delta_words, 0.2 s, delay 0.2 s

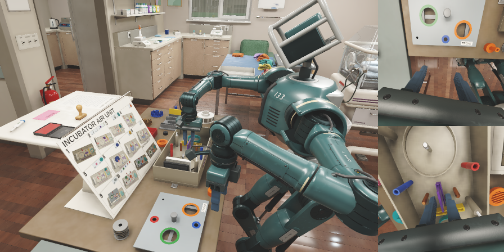R 9 566 953, 1 100 0, -97 1 23, 21. L 92 475 504, 0 100 0, 42 0 91, 60. Base. Camera 630, 1 45 89, 100 -2 0

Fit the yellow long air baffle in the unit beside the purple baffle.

R up 6 close 1 B500500500
